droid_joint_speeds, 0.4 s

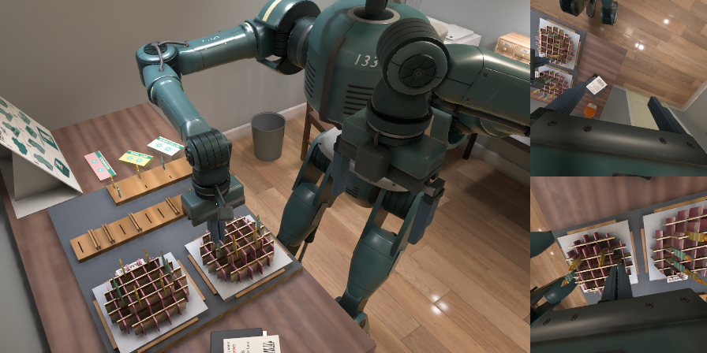R joints 87 18 -94 94 -93 84 -5, 442 -15 129, 0 2 -100, 99 -15 0, 2. L joints 132 58 -104 104 -63 106 -133, 395 284 383, 0 0 -100, 0 100 0, 110. Torso joints 395. Base. Camera 778 477 771, -53 -56 -64, -73 69 0

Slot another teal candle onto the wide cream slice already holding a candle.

[0.00, 0.00, 0.00, 0.00, 0.00, 0.00, 0.00, 0.83, 0.00, 0.00, 0.00, 0.00, 0.00, 0.00, 0.00, 0.00, 0.000, 0.000, 0.000, 0.000]
